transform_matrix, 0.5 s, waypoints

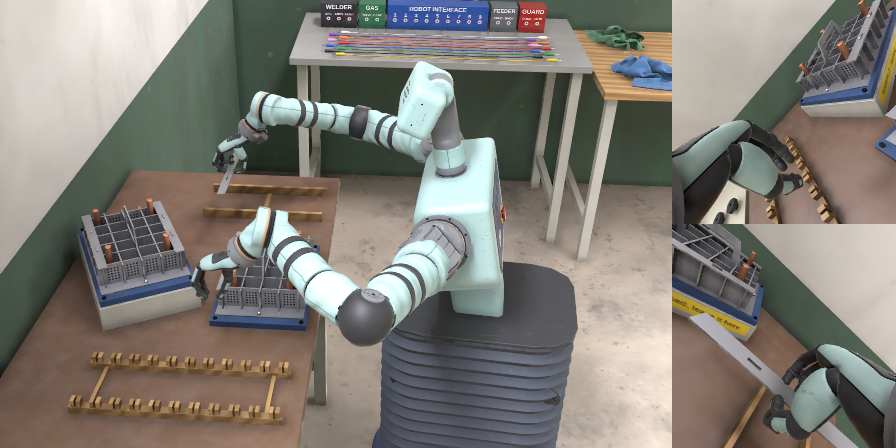R 641 -206 138, 0 10 -100, 99 11 1, 8, tips 15 24 90, 15 52 92, 5 37 55. L 503 334 167, 14 2 -99, -98 -12 -14, 14, tips 12 -26 105, 17 -52 105, 3 -52 105. Base. Camera 18 1536 1105, 17 -84 -52, -98 -19 0
right matrix: -0.112 0.994 0.002 0.641 0.989 0.111 0.095 -0.206 0.094 0.013 -0.995 0.138; gripper: 0.008; thumb: 0.015 0.024 0.090; index: 0.015 0.052 0.092; middle: 0.005 0.037 0.055
left matrix: 0.120 -0.983 0.140 0.503 -0.993 -0.118 0.019 0.334 -0.002 -0.141 -0.990 0.167; gripper: 0.014; thumb: 0.012 -0.026 0.105; index: 0.017 -0.052 0.105; middle: 0.003 -0.052 0.105
base: 0.000 0.000 0.000

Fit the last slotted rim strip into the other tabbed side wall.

right matrix: -0.104 0.990 -0.093 0.507 0.990 0.112 0.090 -0.070 0.099 -0.082 -0.992 0.137; gripper: 0.000; thumb: 0.015 0.026 0.089; index: 0.016 0.048 0.090
